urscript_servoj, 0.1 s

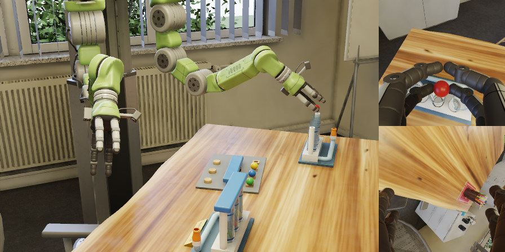R joints 30 -12 72 65 140 97 148, 555 -525 237, 50 -50 -71, 66 -30 68, 126, tips 18 -74 147, 18 74 147, -18 74 147, -18 -74 147. L joints 3 2 48 69 130 88 -89, 686 328 200, 65 43 -63, 55 -83 0, 0, tips 18 9 143, 18 -7 142, -18 -18 146, -18 18 146. Torso joints 646. Base. Camera 1360 -1114 652, -63 70 -33, 75 66 -3
servoj([0.5251, -0.2009, 1.2534, 1.1258, 2.4421, 1.6905, 2.5854]) # right
rq_move(0) # right
set_thumb([0.018, -0.074, 0.147]) # right
set_index([0.018, 0.074, 0.147]) # right
set_middle([-0.018, 0.074, 0.147]) # right
set_ring([-0.018, -0.074, 0.147]) # right
servoj([0.0540, 0.0407, 0.8360, 1.2121, 2.2719, 1.5412, -1.5455]) # left
rq_move(255) # left
set_thumb([0.018, 0.009, 0.143]) # left
set_index([0.018, -0.007, 0.142]) # left
set_middle([-0.018, -0.018, 0.146]) # left
set_ring([-0.018, 0.018, 0.146]) # left
set_torso([0.646])
set_base([0.000, 0.000, 0.0000])

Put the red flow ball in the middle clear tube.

servoj([0.5242, -0.1991, 1.2520, 1.1242, 2.4416, 1.6894, 2.5866]) # right
servoj([0.0659, 0.0152, 0.7910, 1.2207, 2.2962, 1.4618, -1.4987]) # left
set_index([0.018, -0.006, 0.142]) # left
set_middle([-0.018, -0.006, 0.141]) # left
set_ring([-0.018, 0.006, 0.141]) # left
